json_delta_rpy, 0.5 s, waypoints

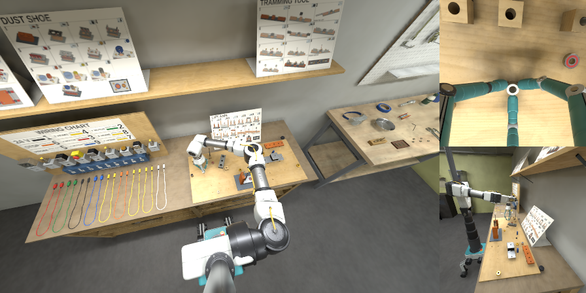R 534 8 26, -5 -9 -99, -43 -89 11, 16, tips 0 -15 199, 13 7 199, -12 7 199. Base. Camera 52 -20 1087, 53 -11 -84, -21 -98 0

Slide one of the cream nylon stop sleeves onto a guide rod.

{"arm": {"position": {"x": -1.0, "y": -1.0, "z": 18.6}, "grip": 0.00, "thumb": {"thumb_x": 0.0, "thumb_y": 11.7, "thumb_z": -4.0}, "index": {"index_x": -15.9, "index_y": -8.5, "index_z": -6.1}, "middle": {"middle_x": 16.3, "middle_y": -9.7, "middle_z": -6.0}}, "base": {"forward": 0.1, "left": -0.1, "turn_left": 0.0}}
